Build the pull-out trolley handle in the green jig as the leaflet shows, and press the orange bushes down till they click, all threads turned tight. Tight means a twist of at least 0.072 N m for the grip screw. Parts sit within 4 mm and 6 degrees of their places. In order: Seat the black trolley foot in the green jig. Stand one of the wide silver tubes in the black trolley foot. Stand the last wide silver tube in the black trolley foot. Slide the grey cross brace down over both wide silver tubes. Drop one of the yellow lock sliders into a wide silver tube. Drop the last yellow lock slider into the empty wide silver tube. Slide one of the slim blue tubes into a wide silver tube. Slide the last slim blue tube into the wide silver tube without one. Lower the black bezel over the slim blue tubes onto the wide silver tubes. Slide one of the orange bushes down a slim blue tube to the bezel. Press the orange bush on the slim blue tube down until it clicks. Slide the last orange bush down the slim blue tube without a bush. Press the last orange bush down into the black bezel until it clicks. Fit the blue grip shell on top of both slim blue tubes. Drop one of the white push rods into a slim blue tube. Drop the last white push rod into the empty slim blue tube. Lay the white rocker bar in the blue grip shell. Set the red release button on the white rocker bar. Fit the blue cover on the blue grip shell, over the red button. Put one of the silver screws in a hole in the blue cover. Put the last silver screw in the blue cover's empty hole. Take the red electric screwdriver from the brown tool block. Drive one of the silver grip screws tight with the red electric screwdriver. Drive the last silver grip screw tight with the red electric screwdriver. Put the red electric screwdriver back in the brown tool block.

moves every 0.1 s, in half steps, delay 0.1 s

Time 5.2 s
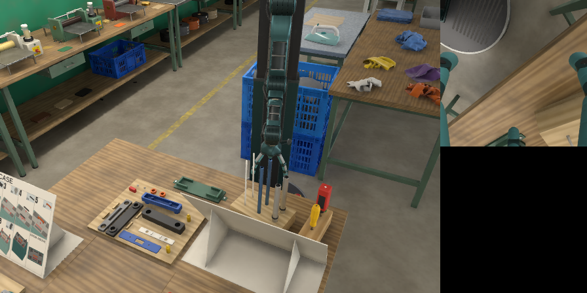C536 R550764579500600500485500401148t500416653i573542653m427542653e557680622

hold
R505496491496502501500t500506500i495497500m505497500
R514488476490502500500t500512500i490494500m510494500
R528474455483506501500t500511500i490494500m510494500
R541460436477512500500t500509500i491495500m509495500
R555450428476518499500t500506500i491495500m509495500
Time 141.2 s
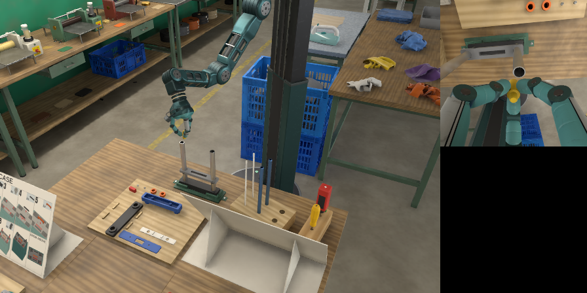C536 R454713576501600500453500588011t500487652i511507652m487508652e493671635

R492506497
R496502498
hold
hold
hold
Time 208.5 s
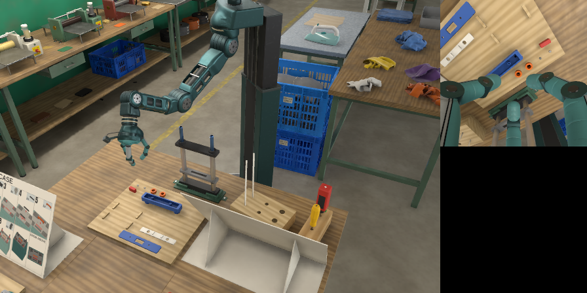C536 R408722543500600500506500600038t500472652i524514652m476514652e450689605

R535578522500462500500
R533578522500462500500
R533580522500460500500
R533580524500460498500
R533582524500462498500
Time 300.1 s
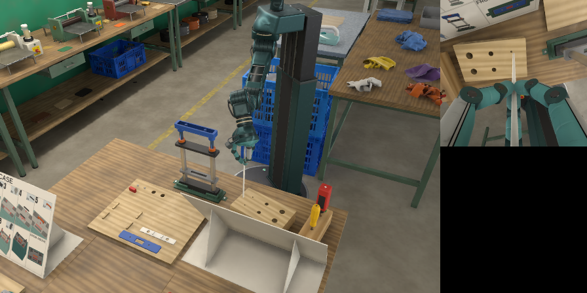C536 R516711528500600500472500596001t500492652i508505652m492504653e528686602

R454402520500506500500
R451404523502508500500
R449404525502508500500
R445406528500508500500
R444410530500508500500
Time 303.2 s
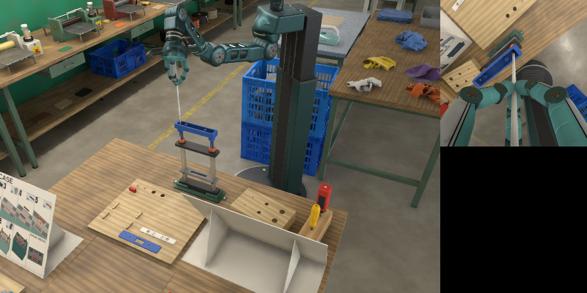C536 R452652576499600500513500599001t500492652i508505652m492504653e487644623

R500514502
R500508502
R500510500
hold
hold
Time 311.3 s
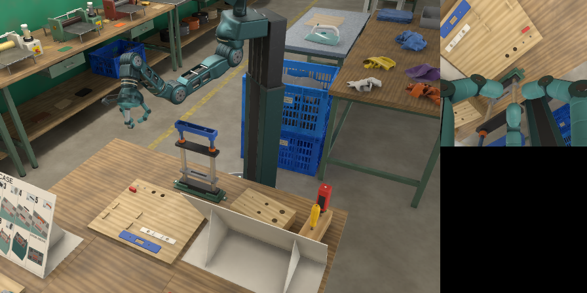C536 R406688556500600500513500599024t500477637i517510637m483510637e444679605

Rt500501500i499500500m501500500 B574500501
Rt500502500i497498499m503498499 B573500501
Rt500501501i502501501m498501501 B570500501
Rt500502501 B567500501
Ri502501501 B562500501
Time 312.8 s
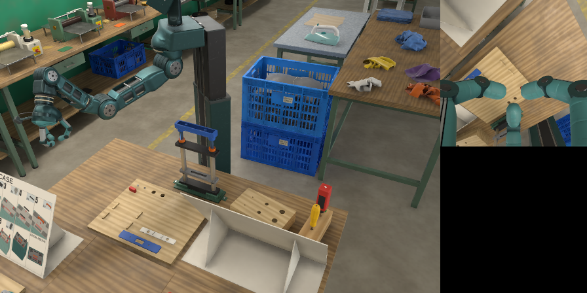C536 R342689528500600500512500599021t500481637i517510636m484510636e376679576

hold
hold
R513512494500496500500
R533524488500490500500
R553542477500482500500
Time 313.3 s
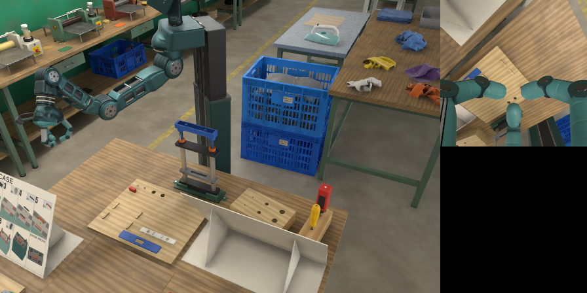C536 R343690527500600500511500599021t500481637i517510636m484510636e377680576

R569554469500476500500
R576564466500472500500
R578568466500470500500
R580568467500470500500
R580568467500470498500
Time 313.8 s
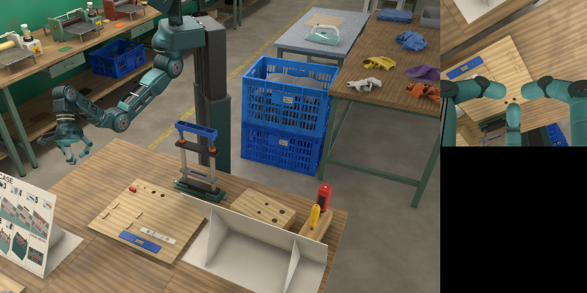C536 R362705519500600500488500599021t500481637i517510636m484510636e387693573

R581568469500470498500
R579570470500468500500
R581570471500468500500
R579568472500468500500
R579568474500468498500
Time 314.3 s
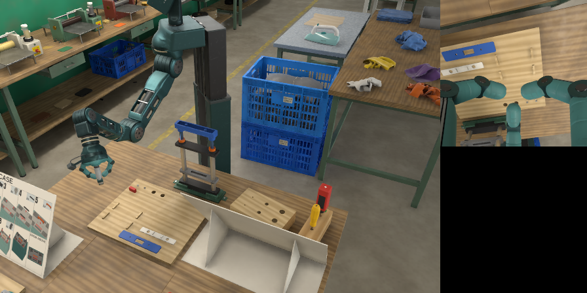C536 R382723512500600500461500592021t500481637i517510636m483510636e400706572

R582570475500468498500
R582570475500468500500
R582568475498468500500
R582570477498468500500
R580570478500468498500
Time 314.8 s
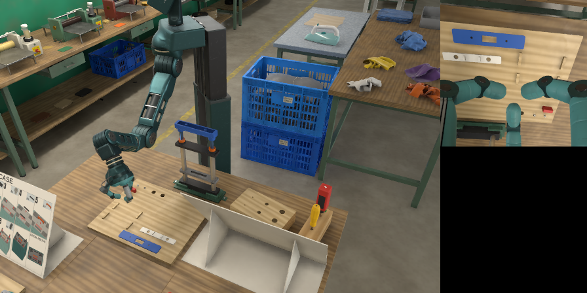C536 R403741505500600500436500577021t500481637i517510636m483510636e412714572

R580568478500468498500
R582568479500470500500
R582568481498470500500
R578564482498472500500
R567554485500476498500
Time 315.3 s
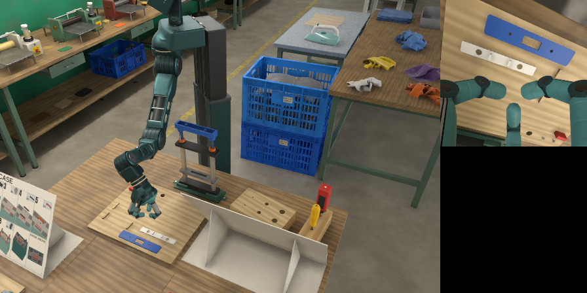C536 R424759499500600500417499556021t500481637i517510636m483510636e423717572

R553542487500482498500
R533528492498488498500
R522518495498492500500
R514510498
R510506497500498500500
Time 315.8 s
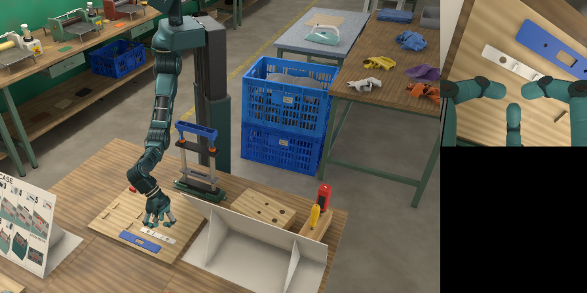C536 R435768497500600500411500545021t500481637i517510636m483510636e428716570

hold
hold
hold
R496512499
R491524495
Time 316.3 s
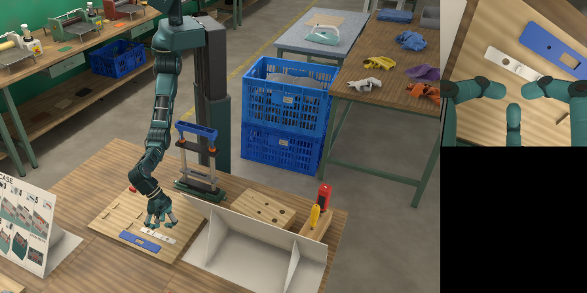C536 R436768496500600500410500545021t500481637i517510636m483510636e429716570

R487534492
R487540492
R491544493
R498544498
R500532500
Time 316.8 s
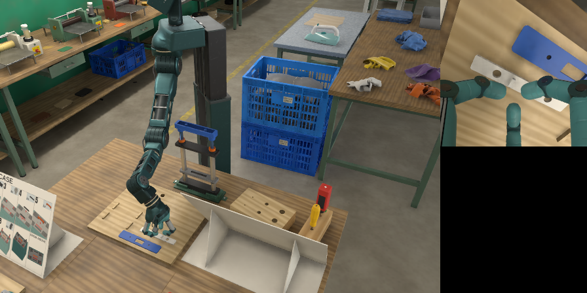C536 R433779495500600501410500545021t500481637i517510636m483510636e427713568

R500522500
R500514498
R500512500
R500506500
hold
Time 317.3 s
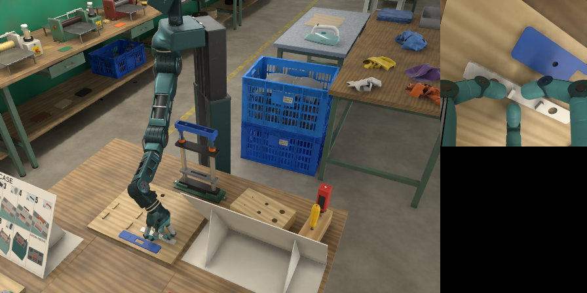C536 R433784495500600500411500545021t500481637i517510636m483510636e427711566

hold
Rt500505500i496498500m504498500
hold
Rt500505500i496498500m504498500
Rt500504500i496498500m504498500
Rt500504500i496498500m504498500
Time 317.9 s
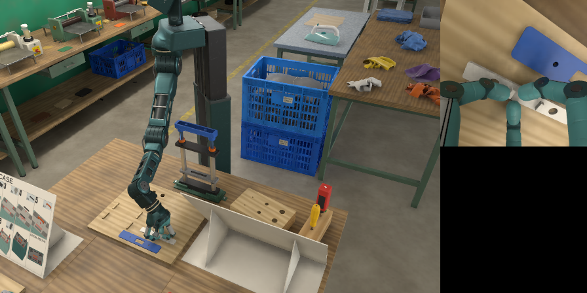C536 R433784495500600500410500545012t500486637i513507636m487507636e427711566

Rt500504500i496498500m504498500
Rt500505500i496497500m504498500
Rt500501499i498499499m502499499
Rt500503496i494497495m506497495
Rt500506494i490494491m509495491
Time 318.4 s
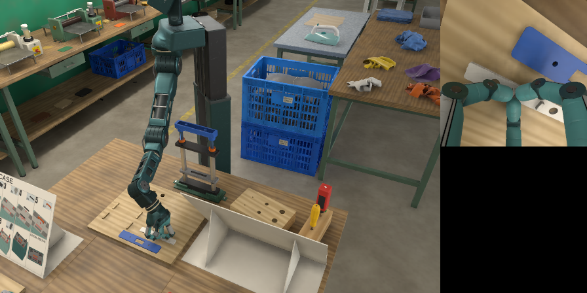C536 R433783495500600500411500545006t500490637i510506638m490506637e427711566

Rt500507495i489494491m511494491
hold
Ri489494491
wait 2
R500496500
R500492500
R500486500
R500484502
R500482500
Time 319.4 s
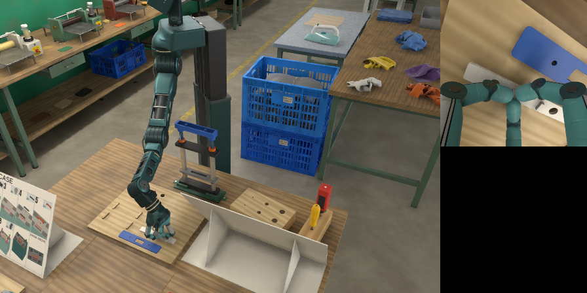C536 R433782495500600500410500545006t500490636i510506637m490506637e427712567

R500482500
R500484498
R500486500
hold
hold
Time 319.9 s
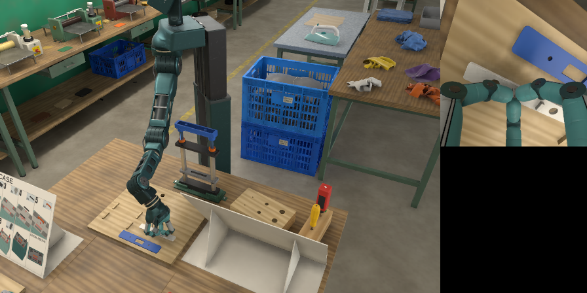C536 R433778495500600500410500545006t500490636i510506637m490506637e427713568

hold
R500498500
R500490500e500492500
R500480500t500506496i488494490e500482500
R500472500e500470500
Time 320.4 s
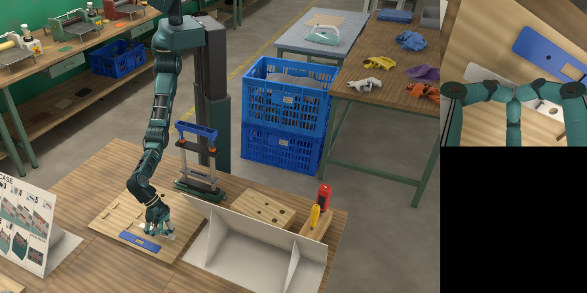C536 R433776495500600500410500545006t500490636i510506637m490506637e427713568

R500464500e500464500
R500454500e500462502
R500448502e500462502
R500450502e500460502
R500456500e500458500
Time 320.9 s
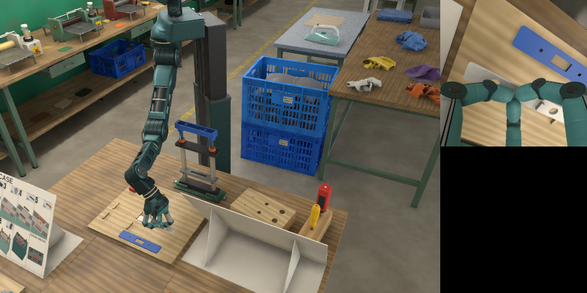C536 R433765495500600500410500545006t500490636i510506637m490506637e427704568

R500462500e500458500
R500462500e500458500
R500458500t500506497i488494490m512494490e500458500
R500458500e500458500
R500460500e500458500
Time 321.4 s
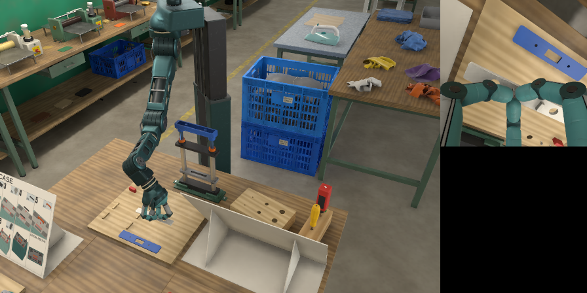C536 R434754495500600500410500545006t500490636i510506637m490506637e427693568

R500458500e500458500
R500456500e500458500
R500458500e500458500
R500460502e500458500
R500458500e500458500
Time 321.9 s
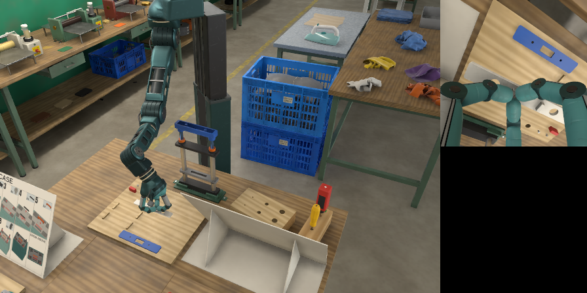C536 R434744495500600500410500545006t500490636i510506637m490506637e427682568

R500458500e500458500
R500458500e500458500
R500460502e500458500
R500456500e500458500
R500460500e500458500
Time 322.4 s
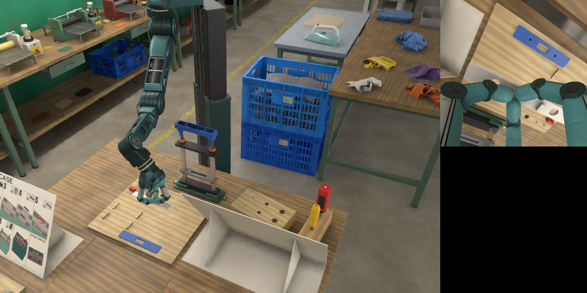C536 R434733495500600500410500545006t500490636i510506637m490506637e427671568

R498458500t500505497i488494489m512494490e500458500
R498458500e500458500
R500458500e500460500
R500462500e500460500
R500460500e500460500
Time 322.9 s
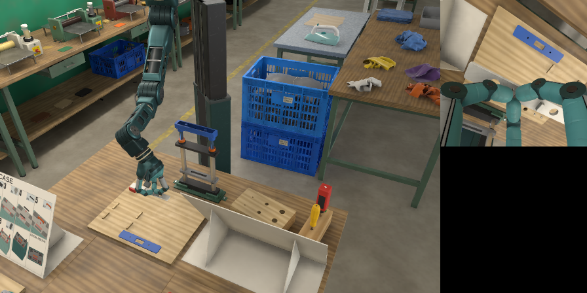C536 R433722495500600500411500545006t500490636i510506637m490506637e427661568

R500464500e500460500
R500470500e500460500
R500480502e500468500
Rt500505498i487494489m512494490
Ri487494489m512494490
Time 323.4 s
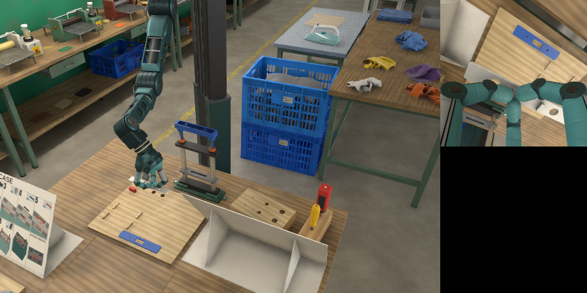C536 R433715495500600500410500545006t500490636i510506637m490506637e427651568

Ri487494489m512494490
Ri487494489m512494490
Ri487494489m512494490
Ri487494489m512494490
Ri487494489m512494490 B507500500
Ri487494489m512494490 B517500500
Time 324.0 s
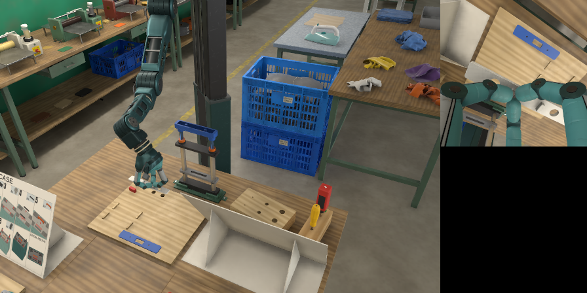C536 R433715495500600500410500545006t500490636i510506637m490506637e427650568

Ri487494489m512494490 B524500500
Ri487494489m512494490 B518500500
Ri487494489m512494490
Ri487494489m512494490
Ri487494489m512494490
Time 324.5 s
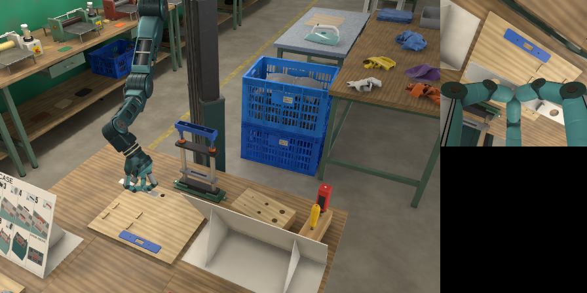C536 R424716491501600500411500545006t500490636i510506637m490506637e420650565

Ri487494489m512494490
Ri487494489m512494490
Ri487494489m512494490
Ri487494489m512494489
Ri487494489m512494489
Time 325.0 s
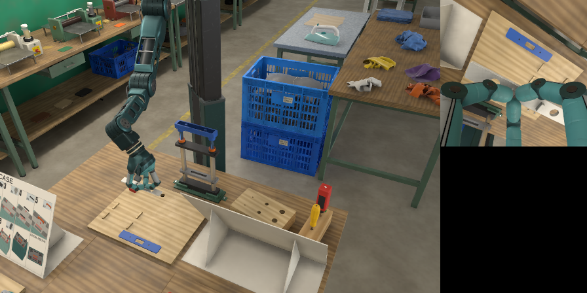C536 R427715492500600500410500545006t500490636i510506637m490506637e421650565

Ri487494489m512494489
Ri487494489m512494489
R502498504i487494489m512494489
R508492513i487494489m512494489
R520484532500502500500i487494489m512494489
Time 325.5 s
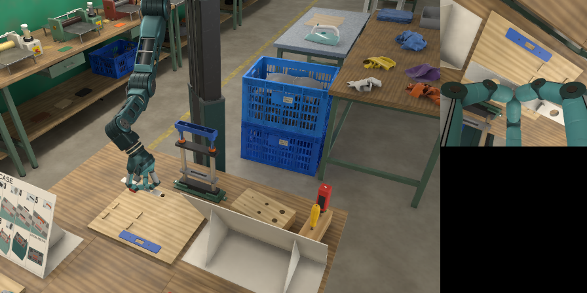C536 R427715492500600500410500545006t500490636i510506637m490506637e421651565

R539472555500504500500i487494489m512494489
R556462575500506500500i487494488m512494489
R562458587500506500500i487494488m512494489
R560458591502508500500i487495488m512494489
R556458592502508500500t500504498i487495488m513494489
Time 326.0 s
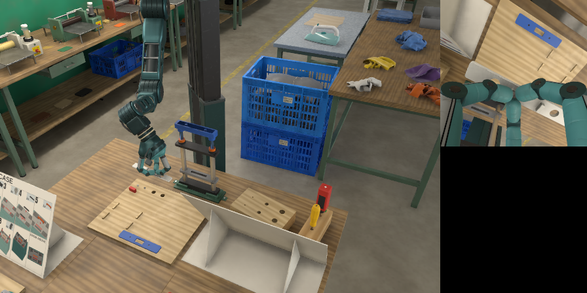C536 R437707507500600499412500548006t500490636i510506637m490506637e426665580

R554460590502508500500i487495488m513494489
R554462592502508500500i487495489m512494489
R553462596502508500500i487495489m512494489
R553462598i487495489m513494489
R551464598502504500500i487495489m513494489
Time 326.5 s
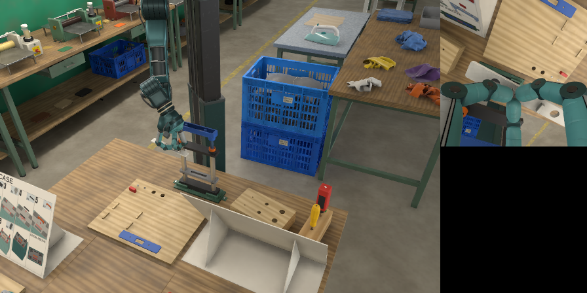C536 R451697531500600499416500554006t500489636i510506637m490506637e433675596

R547468599i487495489m513494489
R545472599502500500500i487495489m513494489
R547476601502494500500i487495489m513494489
R547480599502492500500i487495489m513494489
R543488583502490500500i487495489m513494489
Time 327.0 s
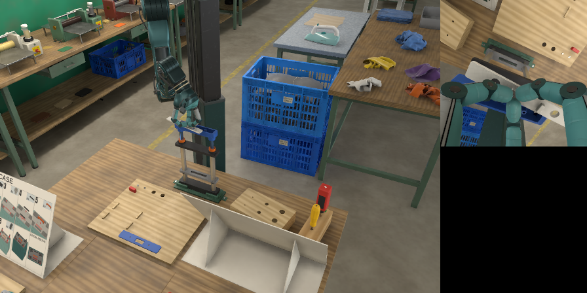C536 R464689556500600499416500554006t500489636i510506637m490506637e436680610

R539498566502488500500i487495489m513494489
R530504543502490500500i487495489m513494489
R519504526502492500500t500502499i490496492m510496492
R512502513i490496492m510496492
R509502507502498500500i490496492m510496492
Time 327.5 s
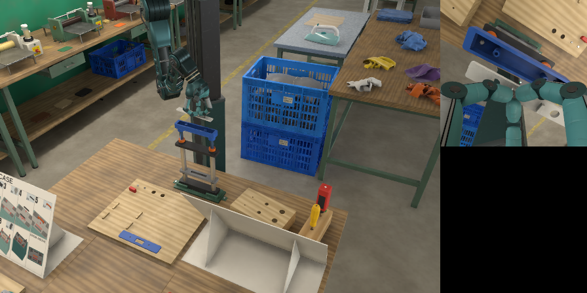C536 R472688572500600499412500547006t500489637i510506637m490506637e437681618

Rt500503499i490496492m510496492
Ri490496492m510496492
Ri490496492m510496492
Ri490496492m510496492
Ri490496492m510496492
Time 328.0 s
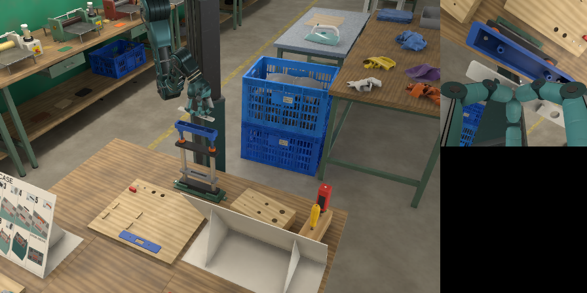C536 R473688573500600500411500546006t500489637i510506637m490506636e438681618

Ri490496492m510496492
Ri490496492m510496492
R500500498i490496492m510496492
Ri490496492m510496492
Ri490496492m510496492
Ri490496492m510496492
Ri490496492m510496492
R499506496498500498500i490496492m510496492
R498516486497500494500i490496492m510496492
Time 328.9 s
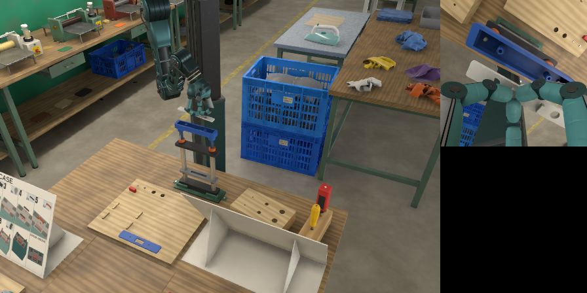C536 R473688572500600500411500546006t500489637i510506637m490506636e438681618

R497526478497500490500i490496492m510496492
R496532472494502489500i490496492m510496492
R494532472493502489500i490496492m509496492
R495528478495502491500i490496492m509496492
R498522488497500494500i490496492m509496493
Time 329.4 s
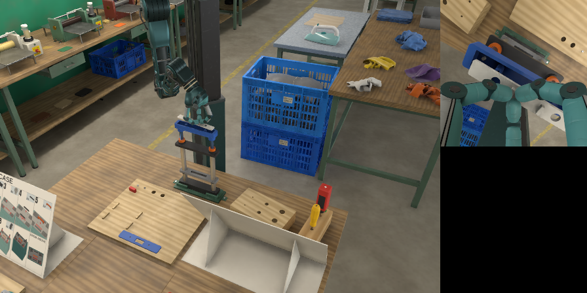C536 R473695566508600496412509547006t500489638i510506636m490506636e434682623

R499516496i491497492m509496493
R500512498i491497493m509496494
R500510500t500506495i495497497m505497497
R500508500t500506496i495497498m505497498
Rt500502500i501501503m499501503
